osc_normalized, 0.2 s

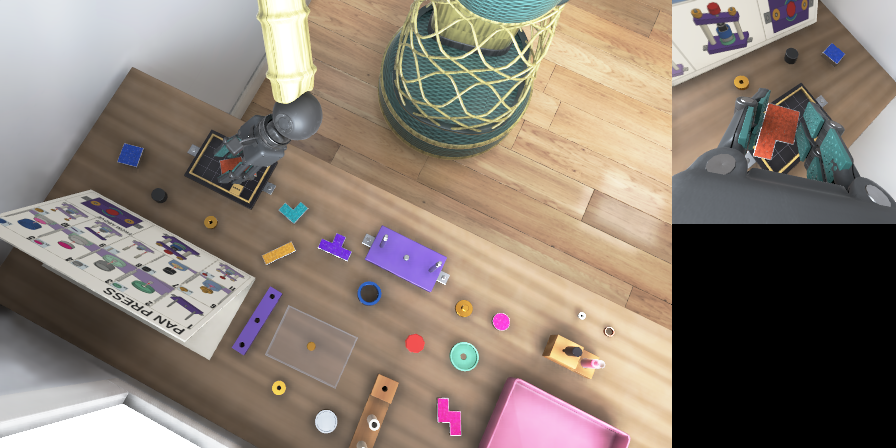R 769 -468 903, 31 -58 -75, -89 -46 0, 46. Camera 1055 -162 1933, -21 -6 -98, -28 96 0

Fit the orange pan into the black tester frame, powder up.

[-0.007, -0.089, 0.002, -0.010, 0.000, -0.229, 0.33]
